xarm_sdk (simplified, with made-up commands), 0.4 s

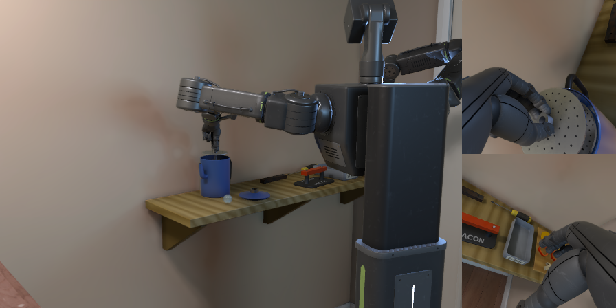R 482 -299 292, 0 0 -100, 100 0 0, 81, tips 13 -10 103, 18 89 104, 3 90 105, -11 90 102, -24 88 86. L 621 266 174, -1 -1 -100, -96 28 0, 10, tips 12 -28 105, 20 -49 105, 5 -51 105, -8 -35 50, -18 -34 45. Base. Camera -1156 837 490, 93 -33 -18, -34 -94 0
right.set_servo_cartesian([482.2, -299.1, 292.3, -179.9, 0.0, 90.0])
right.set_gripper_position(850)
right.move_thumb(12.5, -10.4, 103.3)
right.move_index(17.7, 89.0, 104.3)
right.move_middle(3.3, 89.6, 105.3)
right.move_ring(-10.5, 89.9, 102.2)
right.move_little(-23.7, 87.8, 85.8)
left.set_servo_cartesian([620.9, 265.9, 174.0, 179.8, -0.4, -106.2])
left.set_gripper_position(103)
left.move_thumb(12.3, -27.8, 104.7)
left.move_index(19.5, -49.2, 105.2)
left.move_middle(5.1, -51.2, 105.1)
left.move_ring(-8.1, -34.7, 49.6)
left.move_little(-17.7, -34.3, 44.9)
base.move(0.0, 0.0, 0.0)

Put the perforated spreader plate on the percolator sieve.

right.set_servo_cartesian([482.5, -299.3, 292.2, -179.9, 0.0, 90.0])
left.set_servo_cartesian([620.9, 265.6, 147.7, 179.8, -0.5, -106.2])
left.set_gripper_position(0)
left.move_thumb(11.9, -33.3, 102.5)
left.move_index(19.2, -47.6, 104.8)
left.move_middle(4.9, -47.2, 103.5)
left.move_ring(-8.2, -34.7, 49.7)
left.move_little(-18.2, -35.0, 44.5)
base.move(0.0, -0.1, 0.0)
